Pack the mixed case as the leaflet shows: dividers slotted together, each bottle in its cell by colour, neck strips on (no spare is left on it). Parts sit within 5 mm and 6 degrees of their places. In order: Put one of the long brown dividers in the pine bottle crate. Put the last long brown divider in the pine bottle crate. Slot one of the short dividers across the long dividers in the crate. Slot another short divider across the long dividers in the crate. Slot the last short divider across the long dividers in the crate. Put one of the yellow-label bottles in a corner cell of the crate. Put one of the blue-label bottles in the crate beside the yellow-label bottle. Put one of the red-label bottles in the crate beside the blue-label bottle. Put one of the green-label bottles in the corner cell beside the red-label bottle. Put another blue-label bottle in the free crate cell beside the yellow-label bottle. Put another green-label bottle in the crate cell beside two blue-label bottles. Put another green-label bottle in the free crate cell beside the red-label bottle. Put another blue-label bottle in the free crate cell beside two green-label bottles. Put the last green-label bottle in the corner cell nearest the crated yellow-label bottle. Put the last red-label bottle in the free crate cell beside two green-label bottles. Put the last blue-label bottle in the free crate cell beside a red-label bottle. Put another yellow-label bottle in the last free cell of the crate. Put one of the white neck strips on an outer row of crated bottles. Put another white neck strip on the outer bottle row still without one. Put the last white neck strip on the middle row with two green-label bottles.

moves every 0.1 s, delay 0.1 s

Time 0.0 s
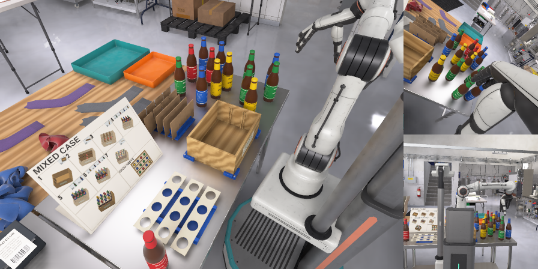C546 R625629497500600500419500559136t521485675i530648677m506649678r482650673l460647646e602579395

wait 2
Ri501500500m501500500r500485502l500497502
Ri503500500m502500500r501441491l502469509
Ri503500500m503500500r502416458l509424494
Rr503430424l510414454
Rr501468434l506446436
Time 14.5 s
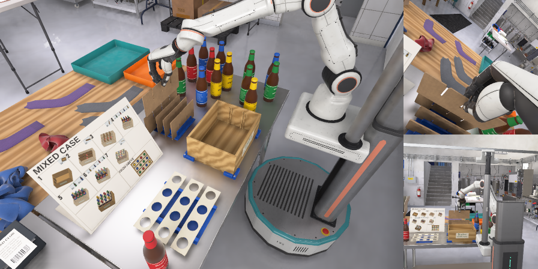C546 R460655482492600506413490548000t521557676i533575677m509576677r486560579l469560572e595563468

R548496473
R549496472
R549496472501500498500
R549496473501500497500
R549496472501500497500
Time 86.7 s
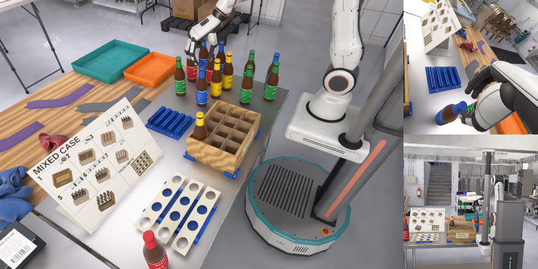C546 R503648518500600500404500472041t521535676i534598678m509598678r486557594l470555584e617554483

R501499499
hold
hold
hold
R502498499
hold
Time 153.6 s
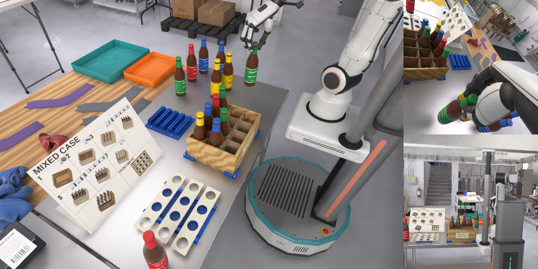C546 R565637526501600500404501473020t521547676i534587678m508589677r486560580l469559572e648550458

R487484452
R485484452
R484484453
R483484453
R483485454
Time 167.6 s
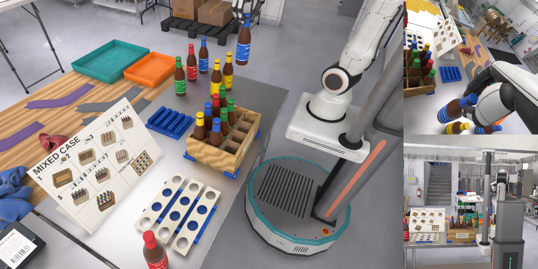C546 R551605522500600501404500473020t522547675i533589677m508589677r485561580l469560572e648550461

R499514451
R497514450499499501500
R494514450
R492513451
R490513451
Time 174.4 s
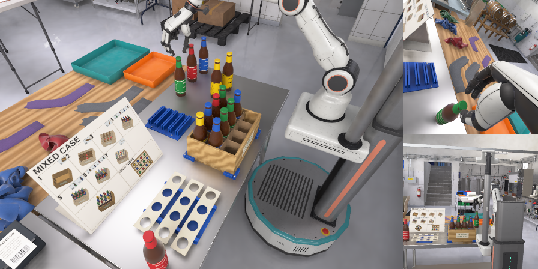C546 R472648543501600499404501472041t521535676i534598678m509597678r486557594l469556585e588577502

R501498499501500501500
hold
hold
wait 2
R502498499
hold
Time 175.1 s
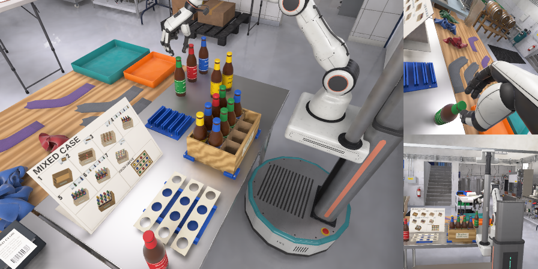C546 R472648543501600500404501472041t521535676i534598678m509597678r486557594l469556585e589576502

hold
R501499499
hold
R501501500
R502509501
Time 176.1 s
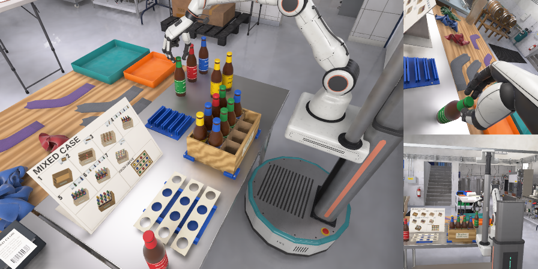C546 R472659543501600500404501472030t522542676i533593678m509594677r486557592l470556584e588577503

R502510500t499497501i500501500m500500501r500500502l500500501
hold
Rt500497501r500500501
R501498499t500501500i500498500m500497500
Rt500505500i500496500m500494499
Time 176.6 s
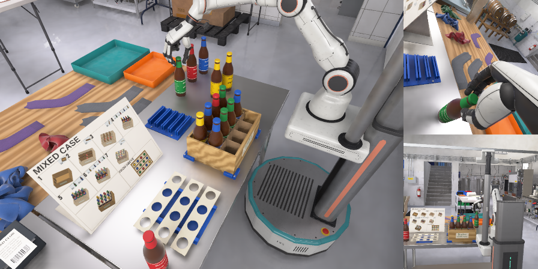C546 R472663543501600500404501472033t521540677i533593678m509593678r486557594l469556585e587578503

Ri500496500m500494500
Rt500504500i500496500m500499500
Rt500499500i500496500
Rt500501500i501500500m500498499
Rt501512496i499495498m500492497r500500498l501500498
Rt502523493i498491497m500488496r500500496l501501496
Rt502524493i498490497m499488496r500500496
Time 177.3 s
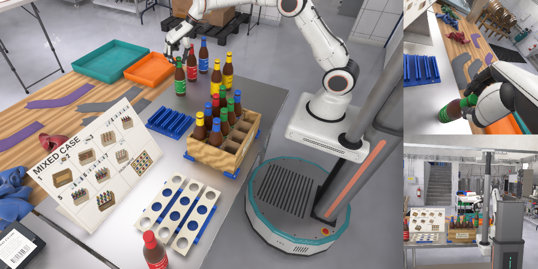C546 R472663543501600500404501472023t521545676i534588678m509589678r486557593l470556583e587578503

Rt502522493i499490497m499488495r500500496l501501496
Rr500500496l501501497
R501495500r500501496l501501497
R501489500i498490497r500501496l500501497
R501475500t502523492i498489496m500488495r500501496l500500497
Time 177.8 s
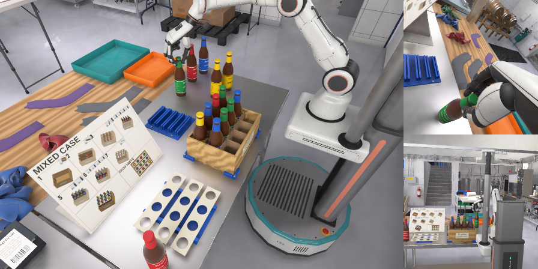C546 R472662543501600500404501472021t521546676i534588678m508588678r486557586l470558578e588578503

R501462500t502526491i498487496m500486494r500501496l500501497
R502459500t503529489i497486495m500485493r499501496l500501497
R501465500t503530489i497485495m499484493r499501497l500501497
R501479499r499502498l500501498
hold
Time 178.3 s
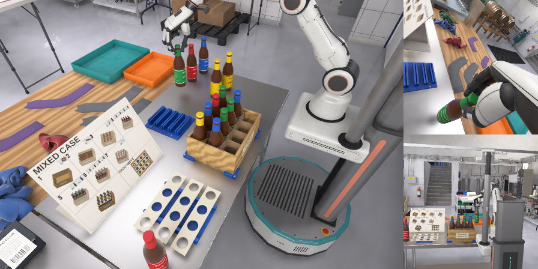C546 R472646543500600501404500472020t521546676i534588678m509588678r486559580l469559573e589576502

hold
R501498500
R501495500
R502484498
R504471495
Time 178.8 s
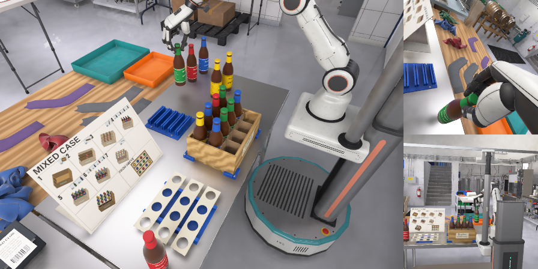C546 R472645543501600500404501472020t521546676i534588678m508588678r485560580l469560572e589576502

R507459488
R510454480
R514456471
R517461466
R518467462
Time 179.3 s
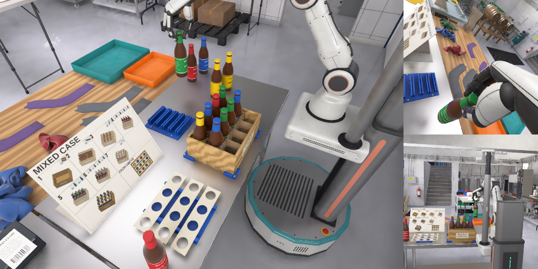C546 R476626534500600500404500472020t521546676i534588678m508588678r485560580l469560572e595568496

R519471460
R520475457
R521477456499500500500
R522480455
R522482454
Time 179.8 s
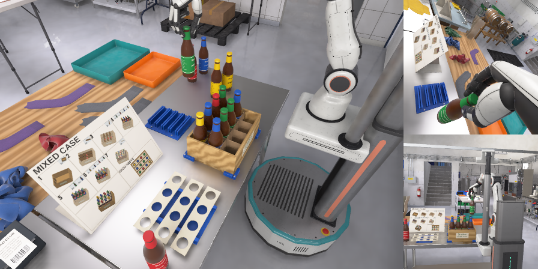C546 R488611509499600500404499473020t521546676i534588678m508588678r485560580l469560572e610557483

R522484454
R523485453
R523485454
R522486454
R522486454
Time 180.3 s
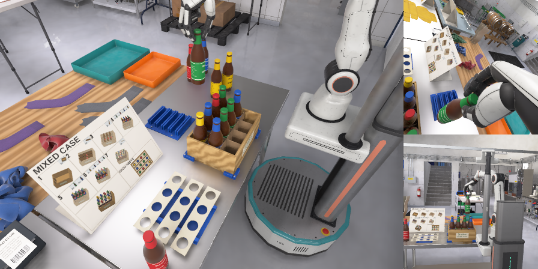C546 R500603483499600501404499473020t521546676i534588678m508588678r485560580l469560572e628551472

R522486454
R523486453
R523486454
R522486454
R522487454
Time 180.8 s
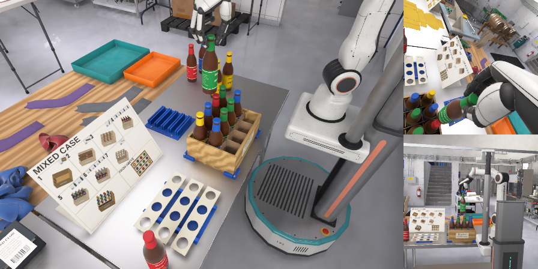C546 R511597457499600501404499473020t521546676i534588678m508588678r485560580l469560572e643550468

R522489453
R523492453
R523496454
R523501453
R520511457
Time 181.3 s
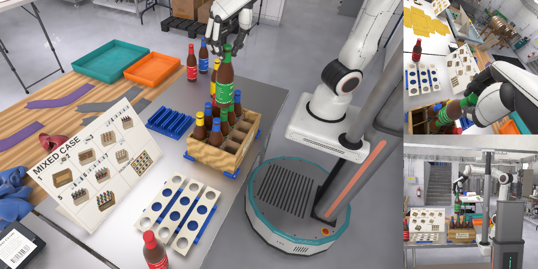C546 R523595431499600501404499473020t521546676i534588678m508588678r485560580l469560572e651550470

R519521461
R514533472
R509542483
R504548493
R502547499498500501500
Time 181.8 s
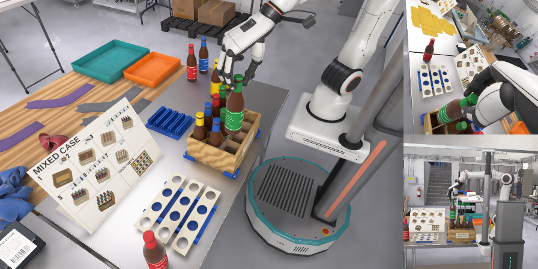C546 R530610415500600501404500472020t521546676i534588678m508588678r485560580l469560572e654550473

R501541502
R500529503
R500514502
R501503502
hold
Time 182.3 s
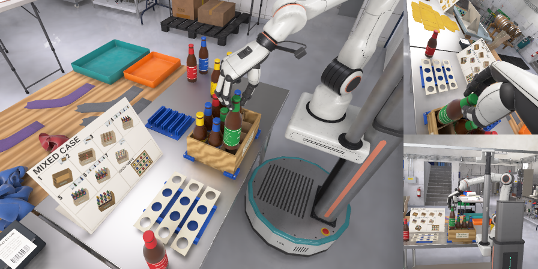C546 R531629414499600499404499472020t521546676i534588678m508588678r485560580l469560572e653550473

hold
hold
hold
R500498502
hold
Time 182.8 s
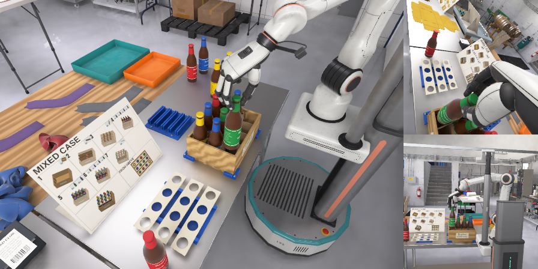C546 R531629415499600499404499472020t521546676i534588678m508588678r485560580l469560572e654550473

hold
hold
R501503501501500500500
R501509501t502530489i497484494m500485494r500501499
R501513501501500500500
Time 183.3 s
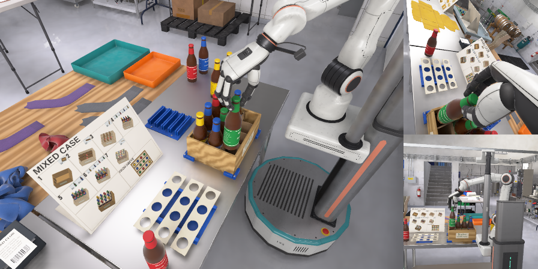C546 R531631415499600500404499472020t521546676i534588678m508588678r485560580l469560572e653550473

R502515501
R501521501
R501527501
R501534501
R501537501
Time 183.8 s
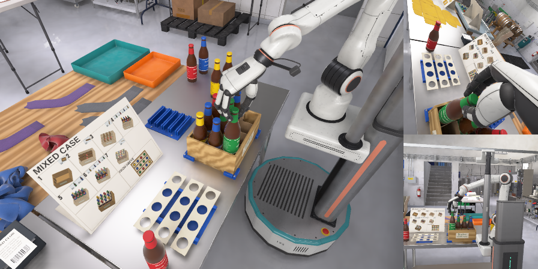C546 R531644415499600501404500472020t521546676i533588677m509588678r486561579l469560572e651550472

R501534501
R501527501
R501519501
R501512502
R501505501
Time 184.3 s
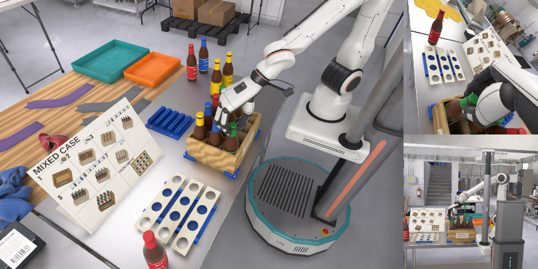C546 R531660415499600501404500472020t520546676i533587677m509588678r486561579l469560572e644550469

hold
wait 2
R501500501t502515496i499492498m500492497
Rt500500501i500499500m500499500
Rt500499500i500501500m500501500
Rt500499500i500502500m500502500
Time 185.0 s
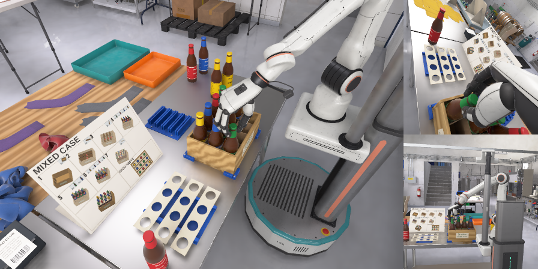C546 R531661415499600501404499472023t521544677i534588678m509588678r486561579l469560572e644550469

Rt500499499i500503500m500503500
Rt500498499i500503500m500503500
Rt500495500i500505500m500505500r500500504l501498504
Ri500503500r500498505l500498504
Rm500502500r500497510l501497508
Rt501499500l500499505
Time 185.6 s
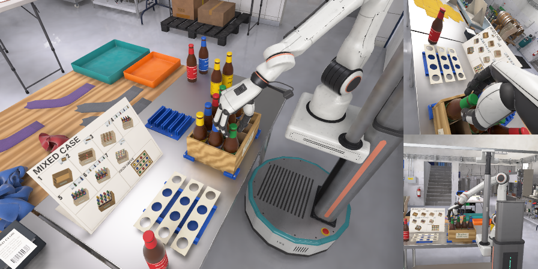C546 R531662415499600501404499472034t520539676i534594678m509595678r486560583l469558575e644550468

R501492501t501497500i500503500m500503499r500500505l500500504
R501479501r500500503l500500502
R500470503i500503500m500502500r500500503l501500502
R499468506l501500502
R496474516r500500502l501500502
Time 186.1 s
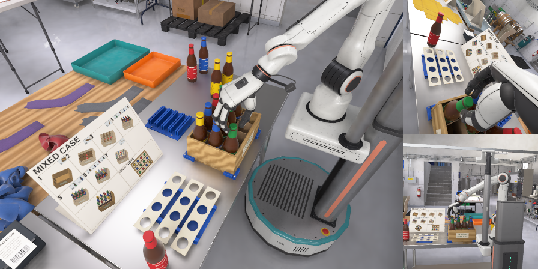C546 R531656415499600501404499472040t521536676i534597678m509597677r486558591l469557581e647550470

R493484531
R490493543l500499501
R488498549l500499501
R487500553
R487500552
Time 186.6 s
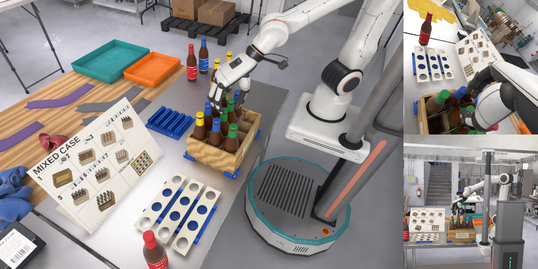C546 R526646433499600500404499472041t521536676i534597678m509597678r486557594l469556584e652550470

R487500552
R487501552
R488501553
R488501553
R487500552
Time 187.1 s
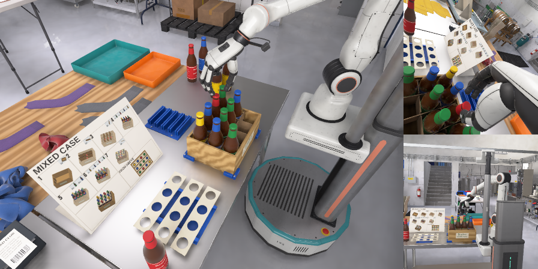C546 R519647461499600500404499472041t521536676i534597678m509597678r486557594l469556584e647550467

R487501553
R488501552
R488500551
R487500551
R488501551
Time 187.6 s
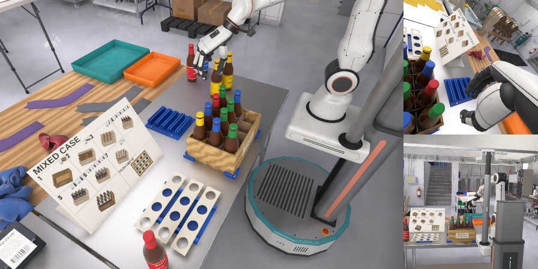C546 R512647487499600500404499472041t521536676i534597678m509597678r486557594l469556584e634550471

R488501552
R488500551
R487500551
R487500551
R488500550501500500500
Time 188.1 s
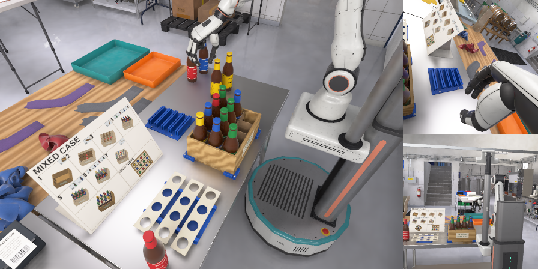C546 R504647515499600500404499472041t521536676i534597678m509597678r486557594l469556584e619554482

R488500551
R488500550
R488500551
R488500550
R489500550
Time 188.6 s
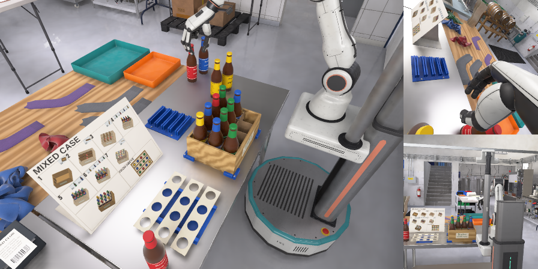C546 R496648546500600500404500472041t521536676i534597678m509597678r486557594l469556584e605564498

R488499549
R488500547500501500500
R490500541
R492500535
R494499525
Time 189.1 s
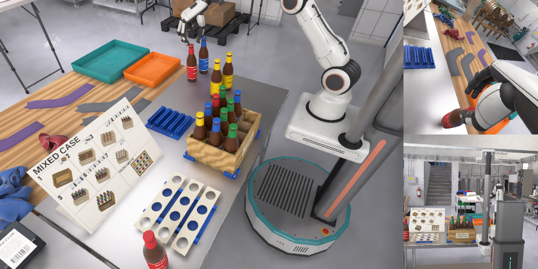C546 R489648572501600499404501472041t521536676i534597678m509597678r486557594l469556584e593582516

R498499512501500501500
R500499502
hold
hold
hold
